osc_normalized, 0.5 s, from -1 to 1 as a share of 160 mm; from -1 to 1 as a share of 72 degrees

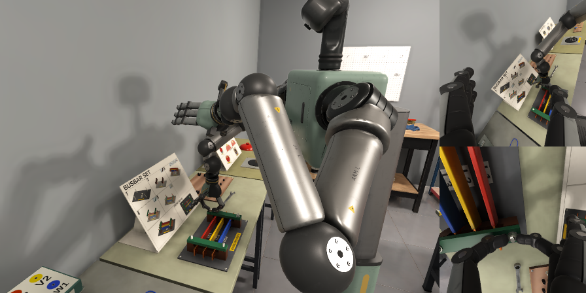R 411 -255 900, 4 -3 -100, 91 -42 5, 11, tips 0 -16 129, 23 92 138, 0 13 130, -23 91 138. L 434 47 1381, 37 -85 -37, -88 -21 -42, 126, tips 0 76 145, 23 -74 147, 0 -74 147, -23 -74 147. Base. Camera 395 782 1548, -2 -95 -31, -100 2 1

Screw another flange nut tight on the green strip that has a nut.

[0.007, 0.001, 0.003, 0.011, -0.002, 0.667, 0.62, 0.000, -0.033, 0.000, 0.000, 0.043, -0.034, 0.000, 0.051, 0.004, 0.000, 0.048, -0.031, 0.000, 0.003, 0.000, 0.000, 0.000, 0.000, -1.00, 0.000, 0.000, 0.000, 0.000, 0.000, 0.000, 0.000, 0.000, 0.000, 0.000, 0.000, 0.000, 0.000, 0.000, 0.000]
